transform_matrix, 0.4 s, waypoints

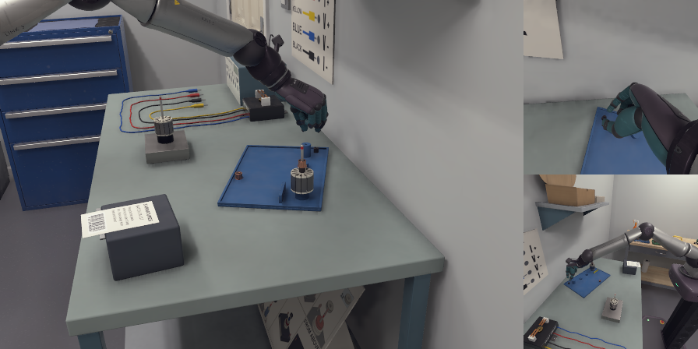R 833 63 69, 19 24 -95, 79 -62 0, 6, tips 15 32 124, 16 62 125, 7 43 74, -10 40 65, -22 39 59. Base. Camera 386 -955 469, 27 86 -42, 95 -32 -4
matrix: 0.586 0.788 0.189 0.833 0.752 -0.615 0.237 0.063 0.303 0.003 -0.953 0.069; gripper: 0.006; thumb: 0.015 0.032 0.124; index: 0.016 0.062 0.125; middle: 0.007 0.043 0.074; ring: -0.010 0.040 0.065; little: -0.022 0.039 0.059
base: 0.000 0.000 0.000

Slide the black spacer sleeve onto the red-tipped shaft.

matrix: 0.585 0.788 0.195 0.836 0.751 -0.616 0.236 0.063 0.306 0.008 -0.952 0.048; gripper: 0.007; thumb: 0.015 0.031 0.124; index: 0.015 0.062 0.125; middle: 0.007 0.043 0.075; ring: -0.010 0.040 0.066; little: -0.022 0.039 0.060
